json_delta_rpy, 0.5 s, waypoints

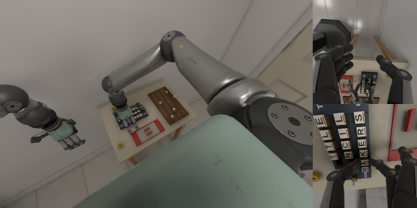R 481 -55 841, -6 -1 -100, -100 0 6, 11, tips 0 -16 144, 23 79 145, 0 13 146, -23 78 145. L 471 200 948, 0 0 -100, 100 0 0, 52, tips 0 35 145, 23 -34 147, 0 -34 147, -23 -34 147. Base. Head -31 56. Camera 117 -36 1501, 48 -29 -83, -52 -85 0

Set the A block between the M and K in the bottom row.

{"right": {"position": {"x": 0.3, "y": 0.3, "z": -0.1}, "grip": 0.13, "thumb": {"thumb_x": 0.0, "thumb_y": -2.2, "thumb_z": 0.2}, "index": {"index_x": 0.0, "index_y": -0.4, "index_z": 0.2}, "middle": {"middle_x": 0.0, "middle_y": 3.1, "middle_z": 0.2}, "ring": {"ring_x": 0.0, "ring_y": -0.3, "ring_z": 0.2}}, "left": {"position": {"x": 0.0, "y": -0.2, "z": 0.0}, "rotation": {"roll": 0.1, "pitch": 0.0, "yaw": 0.0}, "thumb": {"thumb_x": 0.0, "thumb_y": -0.7, "thumb_z": 0.2}, "index": {"index_x": 0.0, "index_y": -0.1, "index_z": -0.1}, "middle": {"middle_x": 0.0, "middle_y": -0.1, "middle_z": -0.1}, "ring": {"ring_x": 0.0, "ring_y": -0.1, "ring_z": -0.1}}, "base": {"forward": 0.0, "left": 0.1, "turn_left": 0.0}}
